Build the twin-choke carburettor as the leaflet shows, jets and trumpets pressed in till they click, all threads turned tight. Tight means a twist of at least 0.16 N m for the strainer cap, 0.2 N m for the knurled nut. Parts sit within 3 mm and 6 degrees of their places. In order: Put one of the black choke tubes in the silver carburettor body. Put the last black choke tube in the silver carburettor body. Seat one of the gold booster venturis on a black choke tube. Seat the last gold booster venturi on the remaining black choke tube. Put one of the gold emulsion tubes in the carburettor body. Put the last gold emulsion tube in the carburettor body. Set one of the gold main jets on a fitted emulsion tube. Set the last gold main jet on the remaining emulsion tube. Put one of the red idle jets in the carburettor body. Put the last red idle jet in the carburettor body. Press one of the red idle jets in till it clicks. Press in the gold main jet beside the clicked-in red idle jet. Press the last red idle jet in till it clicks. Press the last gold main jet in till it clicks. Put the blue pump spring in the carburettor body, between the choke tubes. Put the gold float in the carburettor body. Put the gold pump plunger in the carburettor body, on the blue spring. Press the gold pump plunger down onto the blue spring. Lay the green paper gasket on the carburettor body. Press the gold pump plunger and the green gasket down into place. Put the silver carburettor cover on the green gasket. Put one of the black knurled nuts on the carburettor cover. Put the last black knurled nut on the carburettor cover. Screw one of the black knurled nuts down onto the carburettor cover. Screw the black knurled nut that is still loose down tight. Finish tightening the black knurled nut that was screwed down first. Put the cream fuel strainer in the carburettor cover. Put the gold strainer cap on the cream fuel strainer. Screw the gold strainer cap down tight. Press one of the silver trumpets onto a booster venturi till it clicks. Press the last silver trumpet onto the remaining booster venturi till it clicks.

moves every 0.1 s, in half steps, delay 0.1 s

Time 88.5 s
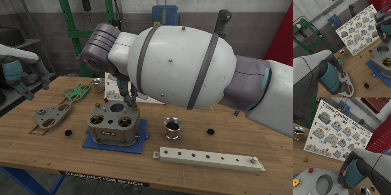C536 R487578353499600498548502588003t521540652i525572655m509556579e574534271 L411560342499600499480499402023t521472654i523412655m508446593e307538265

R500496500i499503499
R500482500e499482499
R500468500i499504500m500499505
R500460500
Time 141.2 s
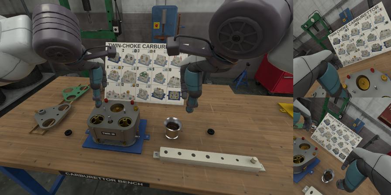C536 R531559327500600500502500600023t521528653i522588655m508554593e614531223 L461568349498600504509504400091t522501654i529392655m506389655e352532299

L547522456499530499500t500496500i500505500m500505500
L523528480499520499500t500496500i500505500m500505500
Lt500496500i500505500m500505500
L501506501t500496500i500505500m500505500
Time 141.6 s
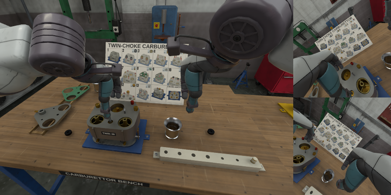C536 R531559327500600500502500600023t521528653i522588655m508554593e614531223 L472572339499600504486504401080t522497654i529398655m506395655e354534300

Lt500496500i500505500m500505500
Lt500496500i500505500m500505500
Lt500496500i501505500m500505500
Lt500496500i501505500m500505500
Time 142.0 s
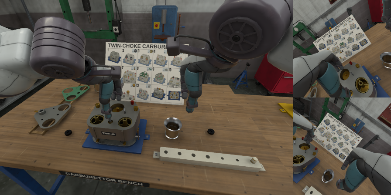C536 R531559327500600500502500600023t521528653i522588655m508554593e614531223 L473573339500600503486503401069t522492654i529404655m506401655e354535300

Lt500496500i500505500m500505500
Lt500495500i500505500m500505500
Lt499495500i500505500m500505500
Lt500495500i500505500m499505500
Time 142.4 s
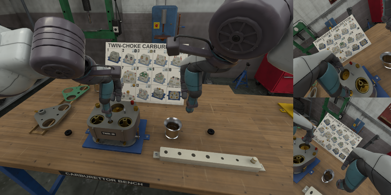C536 R531559327500600500502500600023t521528653i522588655m508554593e614531223 L472573339500600503486503401059t522488654i530410655m506407655e354535300

Lt500494500i500505500m499505500
Lt500494500i500505500m500505500
Lt500499500i500505500m500505500
Li500505500m500505500
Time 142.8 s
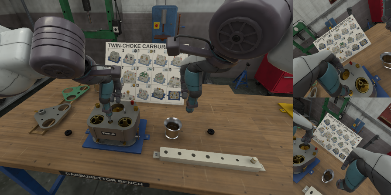C536 R531559327500600500502500600023t521528653i522588655m508554593e614531223 L472573339500600503486503401048t521484654i530416655m506414655e354535300

Li500505500m500505500
Li500506500m500505500
Li500506500m500505500
Li500506500m500505500
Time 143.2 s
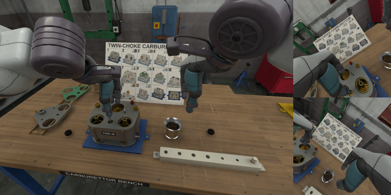C536 R531559327500600500502500600023t521528653i522588655m508554593e614531223 L472573339500600503486503401042t521484654i530423655m506420655e354535300

Li500506500m500506500
Li500506500m500506500
Li500506500m500506500
Li500506500m500506500
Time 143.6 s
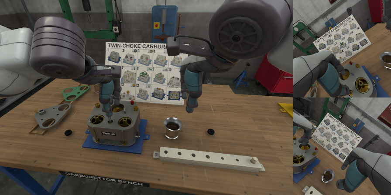C536 R531559327500600500502500600023t521528653i522588655m508554593e614531223 L472573339500600503486503401035t521484654i530430655m506427655e354535300

Lm500506500
Lm500506500
Lt500490499i500503498m500500499
Lt500488499i500503498m500499499
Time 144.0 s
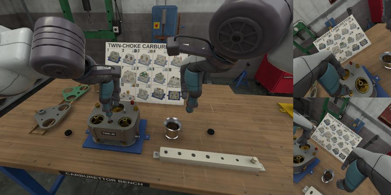C536 R531559327500600500502500600023t521528653i522588655m508554593e614531223 L472573339500600503486503401029t521483654i530435655m506434655e354535300

Li500502499
hold
hold
hold
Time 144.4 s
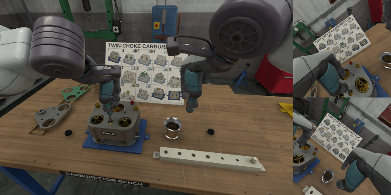C536 R531559327500600500502500600023t521528653i522588655m508554593e614531223 L472573339500600503486503401020t521476653i530438654m506433654e354535300

hold
hold
hold
hold
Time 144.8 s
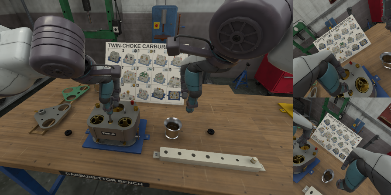C536 R531559327500600500502500600023t521528653i522588655m508554593e614531223 L472573339500600503486503401020t521476653i530438654m506433654e354535300

hold
hold
hold
hold
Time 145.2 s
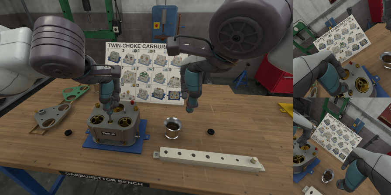C536 R531559327500600500502500600023t521528653i522588655m508554593e614531223 L472573339500600503486503401020t521476653i530438654m506433654e354535300

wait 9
L499500504500498500500
L491488510500492500500t500502500i500491502m500491502
L479478521500484500500t500519501i501460505m499463504
L456480541500474500500t500541497i500434498m500443500
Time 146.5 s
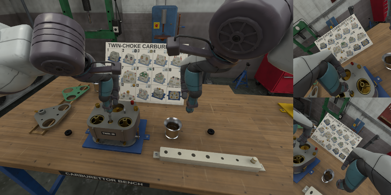C536 R531559327500600500502500600023t521528653i522588655m508554593e614531223 L471571340500600503490503401024t521475653i530434655m506428655e354534300

L433490560500468500500t501543493i500437492m500438492e475492489
L416498576500464500500t500529493i499462491e468492485
L411502582501462499500t502516494i500481493
L410502583503462500500t502506498
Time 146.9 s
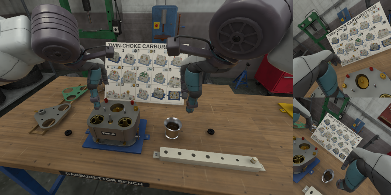C536 R531559327500600501502499600023t521528653i522588655m508554593e614531223 L457569354500600502514502401119t522520648i530366650m505362650e350533298

L411510582501462501500i500496498e487506494
L414516581501462501500e487504494
L414522581501460501500e494506497
L413526583501460501500t498500499e496512499
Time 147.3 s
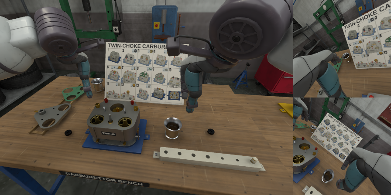C536 R531559327500600500502500600023t521528653i522588655m508554593e614531223 L438571371499600502541503409119t524524647i530360648m505359649e346534296

L414528581501462501500e503512503
L414528581501462501500e509510505
L414526581501462501500e515510508
L412528580501462501500e518514510
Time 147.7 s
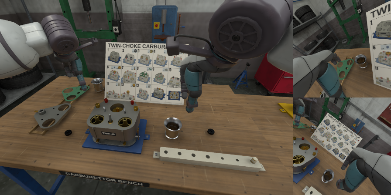C536 R531559327500600501502499600023t521528653i522588655m508554593e614531223 L420577389499600502565502424119t522523646i530360647m505359649e346536297

L415530580501462501500e526510513
L417530578501462501500e534508517
L425528572504464501500
L441544554503468503500
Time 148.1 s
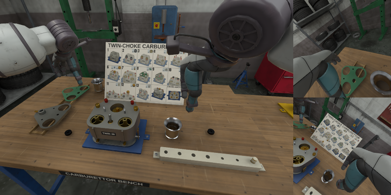C536 R531559327500600500502500600023t521528653i522588655m508554593e614530223 L402582405499600501584502445119t522523646i530360647m505359649e352538300

L464550537503472503500
L483554519501476501500
L496550507501482501500
L501530501
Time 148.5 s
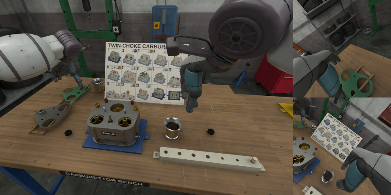C536 R531559327500600500502500600023t521528653i522588655m508554593e614531224 L394593412498600501593502463119t522523646i530360647m505359649e359543303

L503512500501498501500
hold
hold
hold
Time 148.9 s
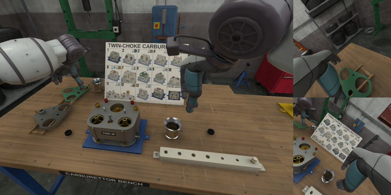C536 R531559327500600500502500600023t521528653i522588655m508554593e614531224 L395595412497600502594503465119t522523646i530360647m505359649e361545304

hold
L500514500e501498501
L500528500499498501500
L501534501
L501536501
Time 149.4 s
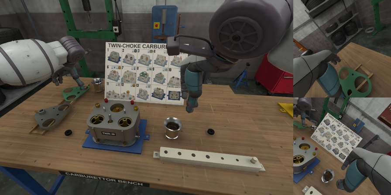C536 R531559327500600500502500600023t521528653i522588655m508554593e614530223 L395598412497600501594503465119t522523646i530360647m505359649e361545304

L499532501
L500528500t500500501i500501501m500502501
L500516500501500501500t500496503i500505503m500505503
L500508500
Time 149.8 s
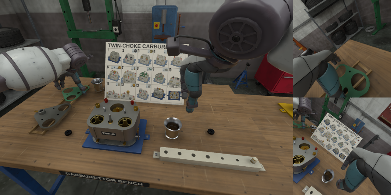C536 R531559327500600500502500600023t521528653i522588655m508554593e614531223 L395605413497600501594503466119t522524646i530360648m505360649e362549304

Lt500495503i500505503m500505503
L500502500t500495503i500504503m500505503
Li500504503m500505503
L500502500t500500499i500507503m501500500
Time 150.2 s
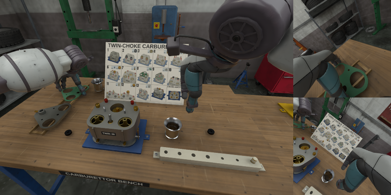C536 R531559327500600500502500600023t521528653i522588655m508554593e614531223 L395606413496600502594504466119t522519649i530365651m505365652e362550304

Lt500494502i500504501m501502500
Lt500491503i500504501m500503500
hold
hold
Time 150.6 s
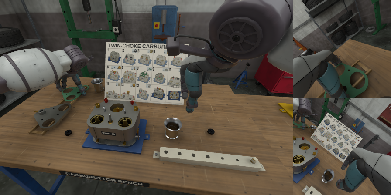C536 R531559327500600500502500600023t521528653i522588655m508554593e614531223 L395606413496600502594504466119t522519650i530368652m506366653e362550304

L500498500
L500494500
L500486500
L500478500
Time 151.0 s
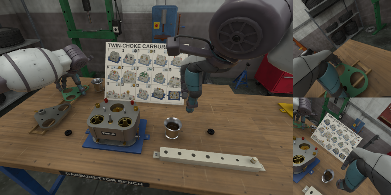C536 R531559327500600500502500600023t521528653i522588655m508554593e614531223 L395605413496600501594504466119t522518650i530367652m505366653e362549304

L500462500500506500500i499502501
L503444497500512500500e484468497
L507430493500518500500t499503500i500498500e474460490
L513430485500522500500t499500500i500501501m501504501
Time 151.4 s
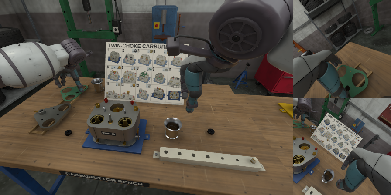C536 R531559327500600500502500600023t521528653i522588655m508554593e614531223 L395598412496600502592504462119t522511653i530371654m505369653e360545303

L513454488500516500500t500496501i500504501
L507484495t500494501
L503502500t500494501i500504501m500504501
L501504501499500499500i500505500m500505500
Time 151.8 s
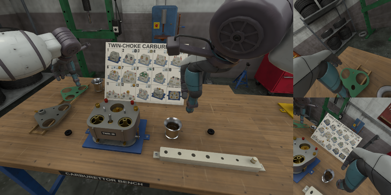C536 R531559327500600501502499600023t521528653i522588655m508554593e614531223 L397588410496600502588505452116t521509653i530374655m506372654e356541302

Li500505500m500505500
Li500504500m500504500
Li500504500m500505500
Lt500504500i500504500m500505500
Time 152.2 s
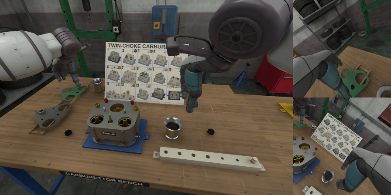C536 R531559327500600500502500600023t521528653i522588655m508554593e614531223 L397588410497600502588504452106t521506653i530380655m506378655e356541302

Lt500505499i500504500m500505500
Li500504500m500505500
Li500504500m500505500
Li500504500m500505500
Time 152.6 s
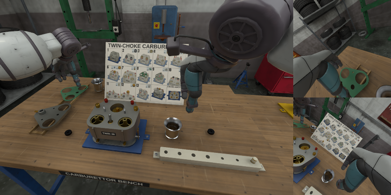C536 R531559327500600500502500600023t521528653i522588655m508554593e614531223 L397588410497600502588504452105t521509653i529385655m506384655e356541302

Li500504500m500505500
Li500504500m500505500
Li500504500m500505500
Li500504500m500505500
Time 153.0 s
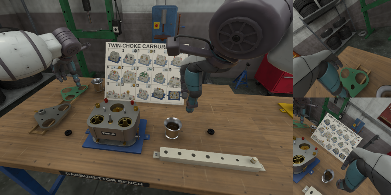C536 R531559327500600500502500600023t521528653i522588655m508554593e614531223 L397588410497600502588504452099t521510653i529390655m506390655e356541302

Li501504500m499505500
Li501504500m499505500
Li500504500m500505500
Li500505500m500505500
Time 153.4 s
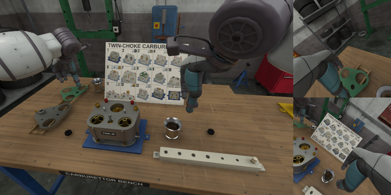C536 R531559327500600500502500600023t521528653i522588655m508554593e614531223 L397588410497600502588504452094t521510653i530395655m506396655e356541302

Li500505500m500505500
Li500505500m500505500
Li500505500m500505500
Li500505500m500505500
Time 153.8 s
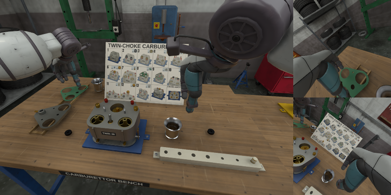C536 R531559327500600500502500600023t521528653i522588655m508554593e614531223 L397588410497600502588504452088t521510653i530401655m506402655e356541302

Li500505500m500505500
Li500506500m500505500
Li500506500m500505500
Li500506500m500505500
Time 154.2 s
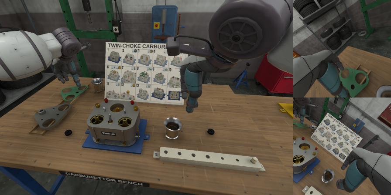C536 R531559327500600500502500600023t521528653i522588655m508554593e614531223 L397588410497600502588504452082t521510653i530407655m506408655e356541302

Li500506500m500505500
Li500506500m500505500
Li500506500m500505500
Li500506500m500505500
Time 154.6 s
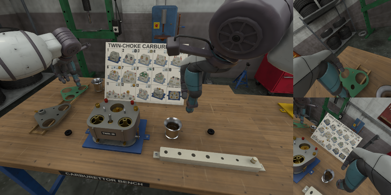C536 R531559327500600500502500600023t521528653i522588655m508554593e614531223 L397588410497600502588504452075t521510653i530414655m506414655e356541302

Li500506500m500505500
Li500506500m500505500
Li500506500m500505500
Li500506500m500505500
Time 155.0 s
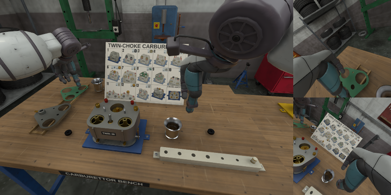C536 R531559327500600500502500600023t521528653i522588655m508554593e614531223 L397588410497600502588504452068t521510653i530422655m506420655e356541302

Li500506500m500505500
Li500506500m500505500
Li500507500m500506500
Li500507500m500506500
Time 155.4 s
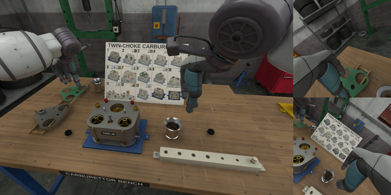C536 R531559327500600500502500600023t521528653i522588655m508554593e614531223 L397588410497600502588504452062t521510653i530429655m506427655e356541302

Li500505499m500506500
Lt500499500m500503499
Lt500495501i500504498m500501499
Lt500499500i500500501m500501500
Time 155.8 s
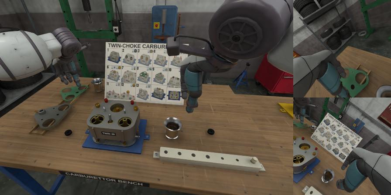C536 R531559327500600500502500600023t521528653i522588655m508554593e614531223 L397588410497600502588504452054t522509653i530436654m506434654e356541302

Lt500497500i500499501m500502501
Lt500497499m500502500
Lt500497500i500493501m500499500
Lt500502500i501474504m499487503
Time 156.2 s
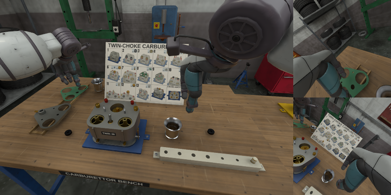C536 R531559327500600500502500600023t521528653i522588655m508554593e614531223 L397588410497600502588504452049t522504653i530436655m506435655e356541302

Lt500507499i500455503m499461505
Lt500509499i500453500m500448502
Li499460495m501450497
hold
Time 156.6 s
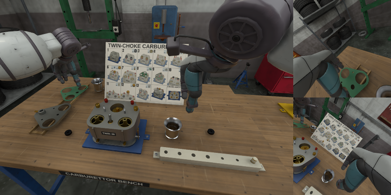C536 R531559327500600500502500600023t521528653i522588655m508554593e614531223 L397588410497600502588504452102t522512652i530388658m505392659e356541302

Li500488497
Lm500495498
Lt500495501i500499500m500499499
L501510501500494500500t500491502i500505501m500504500
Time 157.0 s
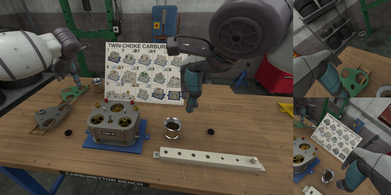C536 R531559327500600500502500600023t521528653i522588655m508554593e614531223 L397588410497600502588504452119t522514652i530371654m506370655e356541302

L504522501500488497500t500491501i500507501m500508500
L507532501498484496500t500494500i500508500m500510500
L506532503499482499500t500496500i500504499m500505500
L507530504499482499500t500497500i500502498m500505500
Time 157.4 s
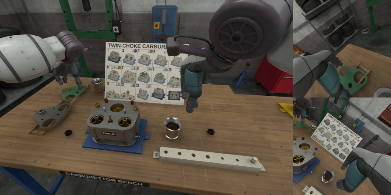C536 R531559327500600500502500600023t521528653i522588655m508554593e614531223 L398593410498600501592502460103t522503653i530382656m506379654e359543303

L509528502500484497500t500496500i500494499m500502500
L504518501t499500500i500496499m500501500
Lt499500500i500500499
Lt500497500i500506500m500501500
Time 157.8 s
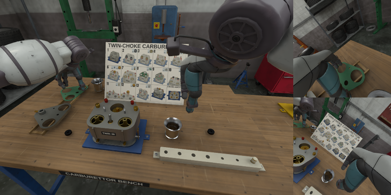C536 R531559327500600500502500600023t521528653i522588655m508554593e614531223 L400598411500600501595501469100t521501653i530379655m506381654e364546304

Lt501500500i500501500
Lt500501500i500501500
Lt500502500
L500504500
L499514499
L500522500
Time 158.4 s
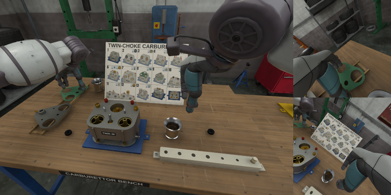C536 R531559327500600500502500600023t521528653i522588655m508554593e614531223 L400598411499600501595501468098t522501653i530383654m506382654e364546304

L500528500
L500526500497500500500
L500524500e503504500
L501518499
